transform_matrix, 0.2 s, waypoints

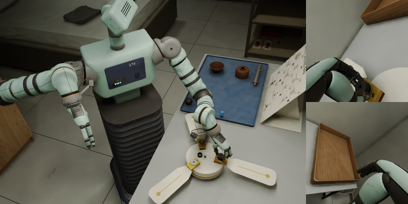R 470 -241 1231, 0 0 -100, 100 0 0, 81, tips 13 -10 103, 18 89 104, 3 90 105. L 535 249 906, 1 1 -100, -89 -45 -1, 19, tips 13 -21 104, 18 -53 106, 3 -52 105. Base. Camera 1167 -215 1938, -71 21 -67, 37 92 -10
right matrix: 0.001 1.000 0.003 0.470 1.000 -0.001 0.000 -0.241 0.000 0.003 -1.000 1.231; gripper: 0.081; thumb: 0.013 -0.010 0.103; index: 0.018 0.089 0.104; middle: 0.003 0.090 0.105
left matrix: 0.451 -0.892 0.007 0.535 -0.892 -0.451 0.006 0.249 -0.002 -0.009 -1.000 0.906; gripper: 0.019; thumb: 0.013 -0.021 0.104; index: 0.018 -0.053 0.106; middle: 0.003 -0.052 0.105
base: 0.000 0.000 0.000

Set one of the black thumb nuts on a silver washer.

left matrix: 0.372 -0.928 0.003 0.535 -0.928 -0.372 0.001 0.249 0.000 -0.003 -1.000 0.903; gripper: 0.004; thumb: 0.016 -0.037 0.099; index: 0.017 -0.040 0.101; middle: 0.004 -0.049 0.103
